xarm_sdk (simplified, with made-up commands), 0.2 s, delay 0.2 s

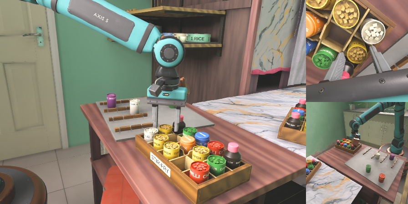R 659 -356 70, 0 0 -100, -76 65 0, 54. Camera 332 -891 347, 44 84 -31, 89 -46 2
arm.set_servo_cartesian([659.4, -356.4, 70.4, -180.0, 0.0, -130.4])
arm.set_gripper_position(414)

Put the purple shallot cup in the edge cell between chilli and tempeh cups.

arm.set_servo_cartesian([651.3, -297.1, 117.9, -180.0, 0.1, -134.3])
